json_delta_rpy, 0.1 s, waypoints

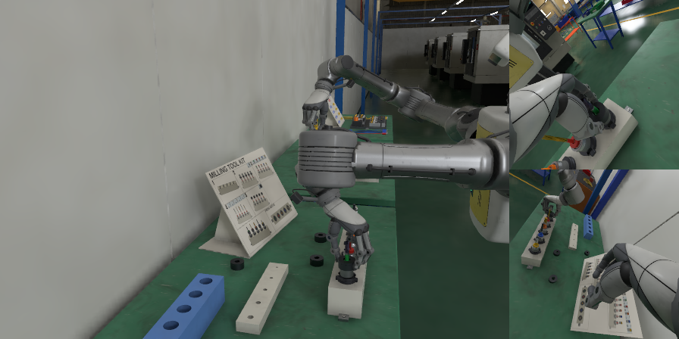R 587 -390 355, 0 0 -100, 40 92 0, 8, tips 17 34 123, 18 68 124, 7 47 80, -11 43 71. L 426 127 128, 0 -1 -100, 93 -36 0, 32, tips 15 -27 133, 25 -77 135, 5 -73 134, -11 -44 63. Base. Camera 341 1155 627, 29 -92 -25, -96 -29 -2

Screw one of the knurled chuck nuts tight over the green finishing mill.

{"right": {"position": {"x": -0.5, "y": 3.1, "z": 0.4}, "rotation": {"roll": 0.0, "pitch": 0.2, "yaw": 0.1}, "thumb": {"thumb_x": 0.4, "thumb_y": -0.1, "thumb_z": 0.0}, "index": {"index_x": -0.6, "index_y": 0.1, "index_z": -0.1}, "middle": {"middle_x": -0.1, "middle_y": 0.1, "middle_z": -1.1}, "ring": {"ring_x": 0.0, "ring_y": 0.1, "ring_z": -0.3}}, "left": {"position": {"x": 0.4, "y": 3.9, "z": -1.1}, "rotation": {"roll": 0.1, "pitch": -0.1, "yaw": 20.2}, "grip": 0.35, "thumb": {"thumb_x": 0.0, "thumb_y": 1.0, "thumb_z": 0.0}, "index": {"index_x": 0.9, "index_y": -1.4, "index_z": 0.3}, "middle": {"middle_x": 1.0, "middle_y": -3.0, "middle_z": 1.0}, "ring": {"ring_x": 0.0, "ring_y": 0.6, "ring_z": 1.9}}, "base": {"forward": 0.1, "left": 0.2, "turn_left": 0.0}}
